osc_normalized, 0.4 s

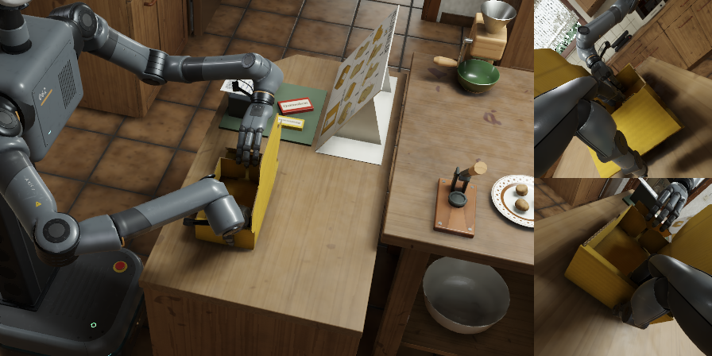R 597 -121 828, 4 0 -100, 0 100 0, 3, tips 17 35 123, 24 54 124, 6 55 124, -13 55 120. L 572 145 866, 5 -38 -92, 4 92 -38, 96, tips 17 13 122, 29 -102 125, 6 -107 125, -18 -107 121. Base. Camera 861 -1195 2179, -12 69 -72, 98 21 4

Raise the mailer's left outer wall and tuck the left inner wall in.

[0.000, 0.000, 0.000, 0.000, 0.000, 0.000, 1.00, 0.000, 0.000, 0.000, 0.000, 0.000, 0.000, 0.000, 0.000, 0.000, 0.000, 0.000, 0.000, 0.000, -0.067, -0.133, -0.014, -0.001, 0.005, -1.00, 0.000, 0.000, 0.000, 0.000, 0.000, 0.000, 0.000, 0.000, 0.000, 0.000, 0.000, 0.000, 0.000, 0.000, 0.000]
